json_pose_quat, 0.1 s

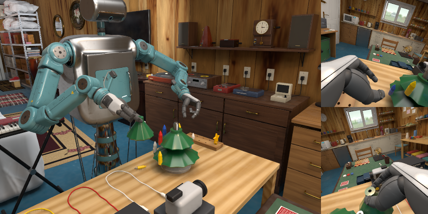R 521 -179 1070, 43 66 -61, 84 -54 0, 9, tips 16 29 124, 16 62 126, 6 45 63. L 478 168 981, 31 -76 -57, -93 -37 0, 13, tips 15 -27 124, 15 -67 125, 6 -43 73. Base. Camera 1116 -676 1345, -67 68 -29, 72 70 -2
{"right": {"position": [0.521, -0.179, 1.070], "rotation": [0.211, -0.788, -0.430, -0.388], "gripper": 0.009, "thumb": [0.016, 0.029, 0.124], "index": [0.016, 0.062, 0.126], "middle": [0.006, 0.045, 0.063]}, "left": {"position": [0.478, 0.168, 0.981], "rotation": [0.260, 0.735, -0.496, 0.383], "gripper": 0.013, "thumb": [0.015, -0.027, 0.124], "index": [0.015, -0.067, 0.125], "middle": [0.006, -0.043, 0.073]}, "base": [0.000, 0.000, 0.000]}

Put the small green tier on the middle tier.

{"right": {"position": [0.526, -0.149, 1.080], "rotation": [0.244, -0.749, -0.493, -0.369], "gripper": 0.000, "thumb": [0.018, 0.049, 0.118], "index": [0.019, 0.042, 0.118]}, "left": {"gripper": 0.012}}
